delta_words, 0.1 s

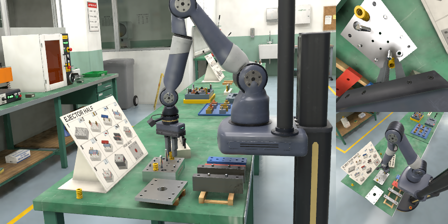R -8 465 1422, 0 100 0, -77 0 64, 18. Base. Camera 531, -1 21 98, 100 5 0

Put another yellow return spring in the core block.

R down 3 near 1 close 18 B500500500
